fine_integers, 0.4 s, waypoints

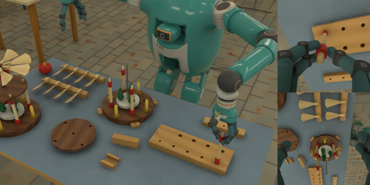R 470 -311 1140, -1 4 -100, -100 -5 0, 115, tips 0 -67 146, 12 65 146, -12 65 147. L 576 442 918, 1 6 -100, -21 -98 -6, 8, tips 0 13 145, 12 -14 146, -12 -10 145. Base. Camera 1420 624 1709, -68 -43 -59, -53 85 0
47049,-31050,114034,-22537,21542,491,11461,0,-6667,14578,1152,6515,14638,-1152,6493,14658,57630,44241,91756,-30618,3254,-119,757,0,1251,14456,1152,-1444,14616,-1151,-988,14534,0,0,0

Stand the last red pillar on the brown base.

47091,-31041,114018,-22537,21543,491,11557,0,-6755,14613,1152,6549,14630,-1152,6502,14625,57473,43552,94756,-30744,3309,-38,0,0,161,13984,1151,-397,14220,-1152,-312,14245,67,-2,-3
